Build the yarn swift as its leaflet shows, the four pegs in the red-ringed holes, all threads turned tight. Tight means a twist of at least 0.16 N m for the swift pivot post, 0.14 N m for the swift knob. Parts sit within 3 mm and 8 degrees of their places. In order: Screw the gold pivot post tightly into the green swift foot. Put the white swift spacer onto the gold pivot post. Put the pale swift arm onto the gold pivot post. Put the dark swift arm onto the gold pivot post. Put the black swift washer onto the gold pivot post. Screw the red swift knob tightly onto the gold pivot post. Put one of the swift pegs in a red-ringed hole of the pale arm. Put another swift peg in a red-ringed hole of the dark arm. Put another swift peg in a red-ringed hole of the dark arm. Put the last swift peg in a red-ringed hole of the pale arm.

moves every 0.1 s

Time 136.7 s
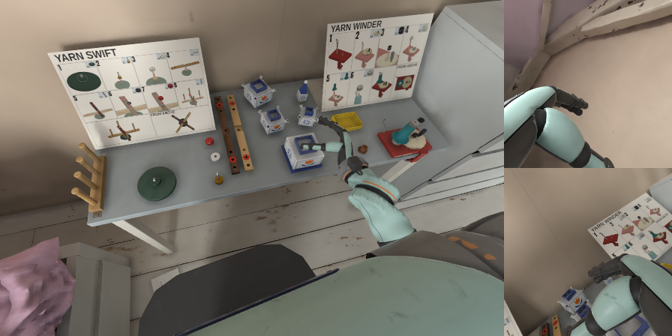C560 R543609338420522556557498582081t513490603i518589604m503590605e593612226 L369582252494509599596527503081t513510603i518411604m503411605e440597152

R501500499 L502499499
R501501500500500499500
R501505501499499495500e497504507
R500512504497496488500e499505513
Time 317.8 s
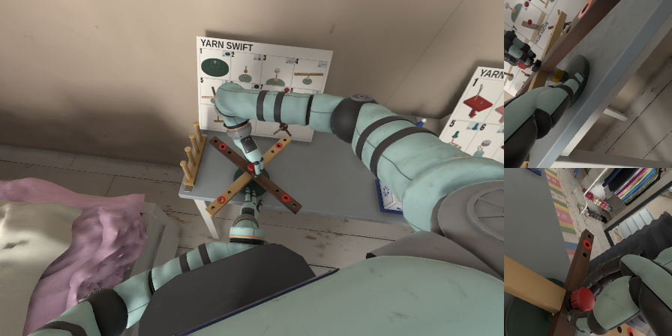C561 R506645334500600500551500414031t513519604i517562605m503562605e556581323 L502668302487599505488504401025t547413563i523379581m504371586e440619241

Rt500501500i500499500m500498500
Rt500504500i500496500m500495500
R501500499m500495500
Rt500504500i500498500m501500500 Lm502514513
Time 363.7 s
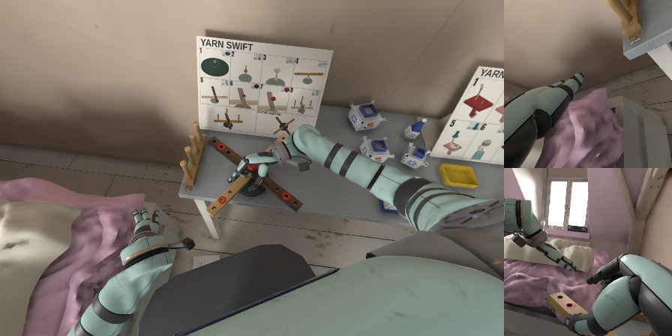C561 R500639316454563438412461526027t513517604i513576607m505537562e592605290 L441655283489599492557500418025t547413563i523379581m504371585e421620204

R501501493495518498500t500501500i500502498m500500501
R500501493495518497500t500501500i500505498m500500501
R500501493495517497500
R500502493495517496500t500502500i500498499
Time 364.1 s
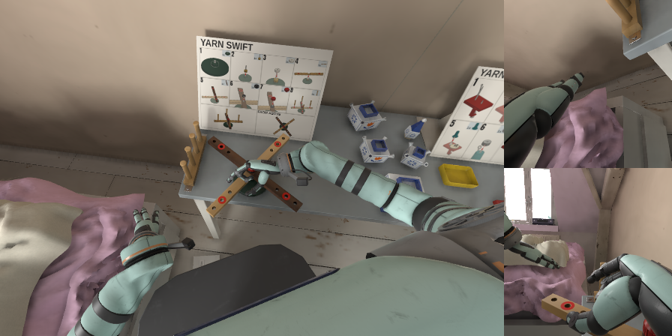C561 R499640314443562446419467548028t513518604i513580606m505537563e599607281 L441655283489599492557500418025t547413563i523379581m504371585e421620204

R500502493496517496500t500502501i500496500
R500502493496517496500t500502500i500495500
R500501493495517495500t500502500i500495500
R500501493495517494500t500503500i500495500
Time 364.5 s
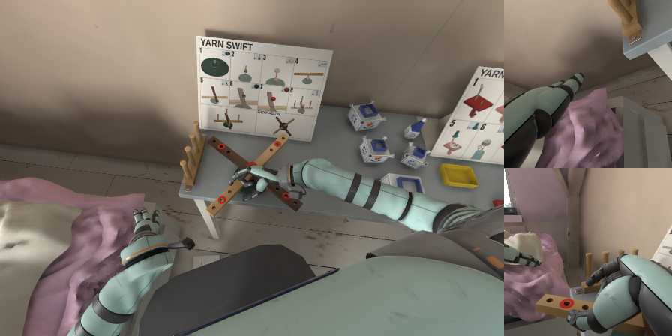C561 R498641311434563459435479573022t513520604i513573605m505537563e605604276 L441655283489599492557500418025t547413563i523379581m504371585e421620204

R500500492495517495500i500495500e500505487
R500500492495517496500t500503500i500495500
R500501494495517494500t500503500i500495500
R500502495495517493500t500503500i500495500
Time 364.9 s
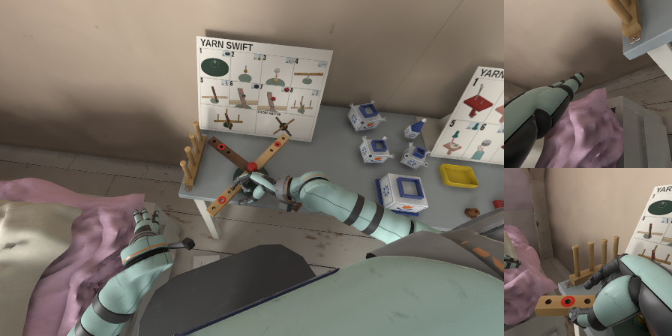C561 R497641308431565470451489587016t513523605i513568605m505537563e603610262 L441655283489599492557500418025t547413563i523379581m504371585e421620204

R500504495496517494500t500503500i500495500
R500506495496517494500t500503500i500495500
R500512496496514494500t500504500i500495500
R500519498497509496500i500495500
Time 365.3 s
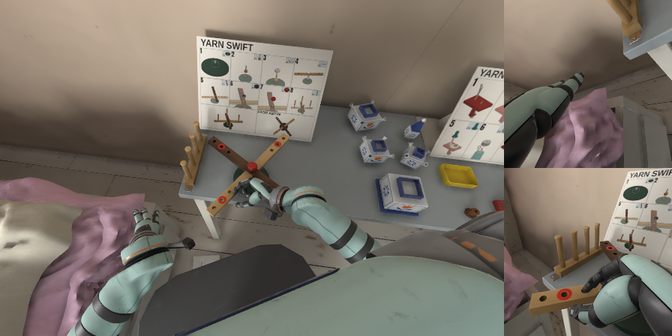C561 R496645307430570483475499597009t513528605i513561605m505537563e590618243 L441655284489599492557500418025t547413563i523379581m504371585e421620204

R500521500499505498500t500504500i500495500
R499520501t500504500i500495500
R494512505t500504500i500495500
R489503509t499504500i500495500
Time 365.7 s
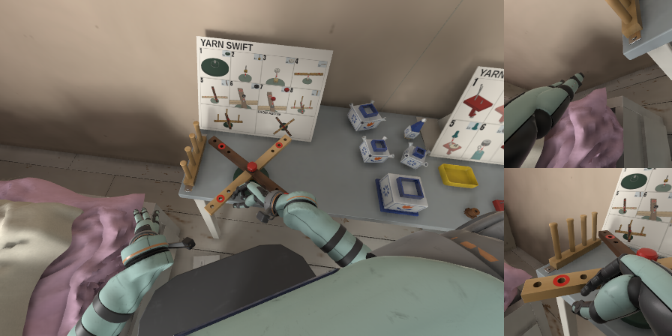C561 R494652308431570484477500597002t513532605i513556606m505537563e586619241 L441655284489599492557500418025t547413563i523379581m504371585e421620204

R487500510t499505500i500495500
R488499509i500494500
R492497505t500503500i500494500
R497496502500500500500i501494500
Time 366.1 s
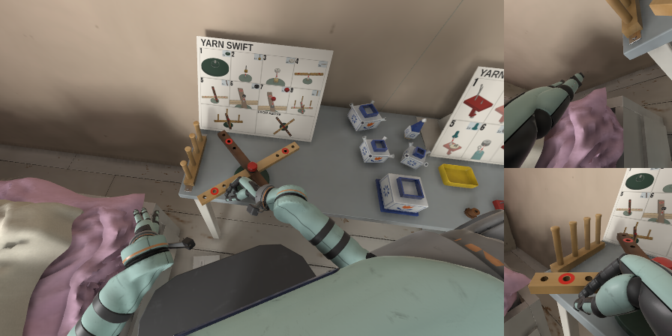C561 R489651312431571484477500597000t513536605i513548606m505537563e580622245 L441655283489599492557500418025t547413563i523379581m504371585e421620204

R502492497i501494500
R506487493t500504499i501494499
R506479493t501514494i502486494m500500498
R505474495m500500497
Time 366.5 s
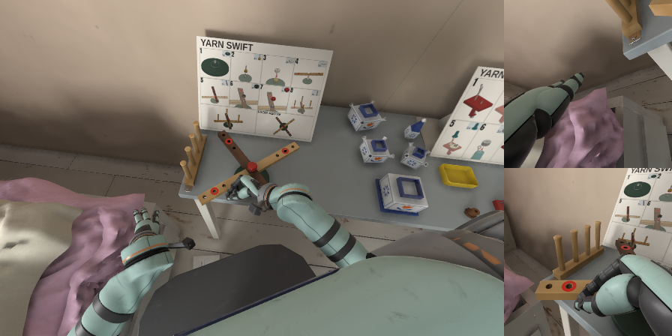C561 R490644310431571484477500597000t512537604i514545606m505537562e581621243 L441655283489599492557500418025t547413563i523379581m504371585e421620204

R504475496t501507497i501493497
R503479497t501503499i501496499m500500497
R502488498i501497499m500500497
hold
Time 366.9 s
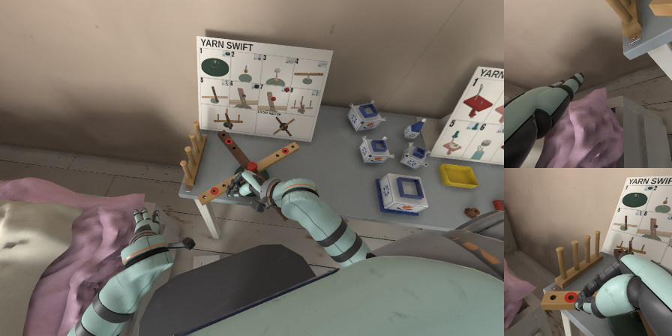C561 R491637309431571484477500597000t512537604i514546606m505537558e581621242 L441655283489599492557500418025t547413563i523379581m504371585e421620204

Rm500500498
Rt501503498m500500499
R501499502
R498500512500503500500t500498500i500501500m500500501
R495501523500507501500t500488501i499509501m500500504
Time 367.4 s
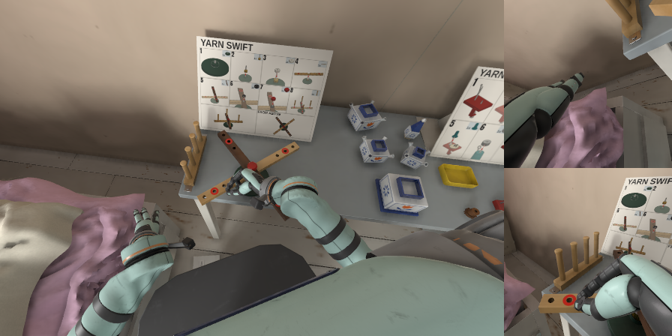C561 R490637312431571485479500598000t512536604i514546606m505537557e579622244 L441655283489599492557500418025t547413563i523379581m504371585e421620204

R491501534500510501500t500482500i499515500m500500505e477507526
R489501543500512500500i499513500m500500502e478505538
R488501548500513500500m500500502e479503544
R487500549500513501500e480499547
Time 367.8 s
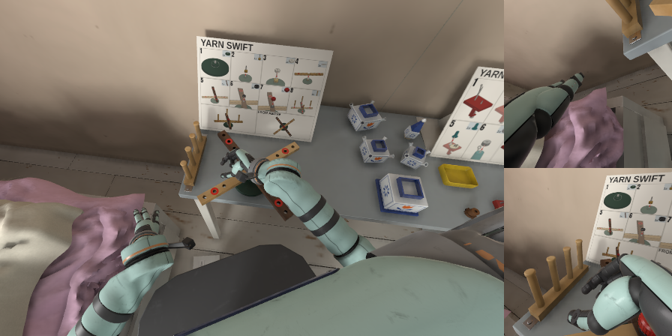C561 R485638330429570496496501600017t512519604i513560606m505537561e572623258 L441655283489599492557500418025t547413563i523379581m504371585e421620204

R487500550501514501500t500499500e476497544
R487500549501514501500e474494542
R487501549501514501500e475490545
R486501548501514500500i499499500e474486545
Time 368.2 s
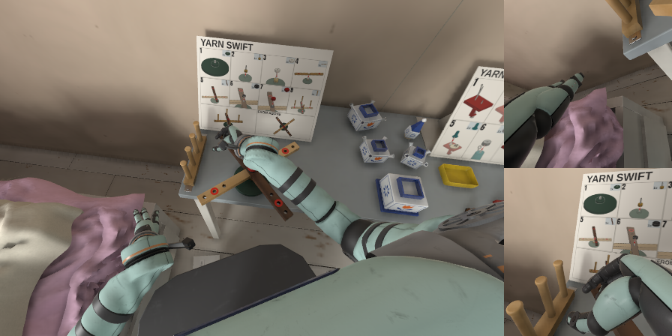C561 R479638350428569509513501599018t512518604i513561606m505537562e564621276 L441655283489599492557500418025t547413563i523379581m504371585e421620204

R484506541501512500500t500501500e470486538
R481512530500508500500e471485531
R482513518500504500500e476486525
R486512508e482489519
